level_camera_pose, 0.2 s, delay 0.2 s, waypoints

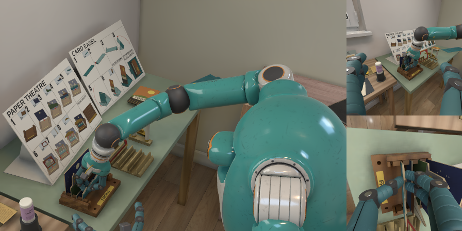R -190 951 939, -28 96 8, -90 -29 33, 0, tips 0 -9 145, 12 7 146, -12 6 146. L -85 737 641, -43 8 90, 90 4 42, 126, tips 0 75 145, 12 -74 147, -12 -74 147. Base. Camera 1790, 5 57 82, 100 -9 0
R452738485472596508410471533000t500500500i500500500m500500500 L479684410457508590590504542126t500500500i500500500m500500500 B500500500

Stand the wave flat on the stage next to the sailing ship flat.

R452740485467594507412466533000t500509496i500494497m500491496 L479684410458508591591504542126
